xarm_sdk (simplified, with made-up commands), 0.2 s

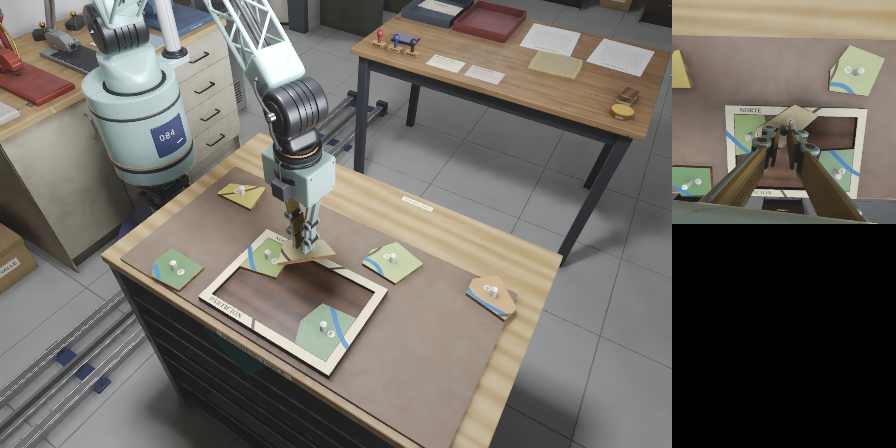R 893 -235 111, -1 1 -100, 100 -7 -1, 13. Base. Camera 1345 -771 882, -39 58 -72, 82 57 1
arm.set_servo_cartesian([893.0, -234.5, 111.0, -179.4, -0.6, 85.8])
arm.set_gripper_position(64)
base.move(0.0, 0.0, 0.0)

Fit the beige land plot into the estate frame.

arm.set_servo_cartesian([904.0, -285.5, 110.3, -180.2, 0.0, 69.3])
arm.set_gripper_position(0)
base.move(0.0, 0.1, 0.0)
